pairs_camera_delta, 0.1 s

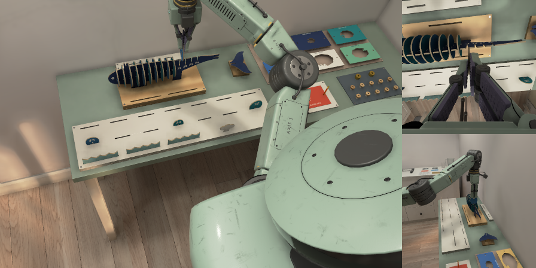R -54 -270 1088, -8 53 85, 97 -13 18, 2. Base. Camera 971, 9 -52 -85

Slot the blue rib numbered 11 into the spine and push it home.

position x=-6 y=-3 z=+13 rotation rx=+1.2 ry=-2.9 rz=-5.1 grip=-2 | base forward=+0 left=+0 turn_left=+0.0
